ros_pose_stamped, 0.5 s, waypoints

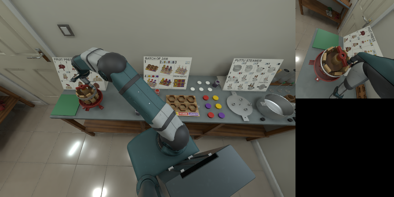R 637 317 250, -26 -13 -96, 85 44 -29, 71, tips 15 -12 123, 16 104 124, 6 43 74. Base. Head -25 58. Camera 4 145 891, 48 -22 -85, -42 -91 0
pose: {position: {x: 0.6367, y: 0.3170, z: 0.2503}, orientation: {x: -0.515, y: -0.844, z: 0.124, w: 0.077}}
gripper: {position: 0.0710}
thumb: {thumb_x: 0.0154, thumb_y: -0.0123, thumb_z: 0.1225}
index: {index_x: 0.0157, index_y: 0.1040, index_z: 0.1241}
middle: {middle_x: 0.0064, middle_y: 0.0434, middle_z: 0.0745}
base: {forward: 0.0000, left: 0.0000, turn_left: 0.000}
head: {pan: -0.429, tilt: 1.013}

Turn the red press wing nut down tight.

pose: {position: {x: 0.6334, y: 0.3281, z: 0.3176}, orientation: {x: -0.507, y: -0.847, z: 0.136, w: 0.084}}
gripper: {position: 0.0650}
thumb: {thumb_x: 0.0154, thumb_y: -0.0124, thumb_z: 0.1225}
index: {index_x: 0.0160, index_y: 0.0936, index_z: 0.1268}
middle: {middle_x: 0.0065, middle_y: 0.0434, middle_z: 0.0746}
head: {pan: -0.430, tilt: 1.013}
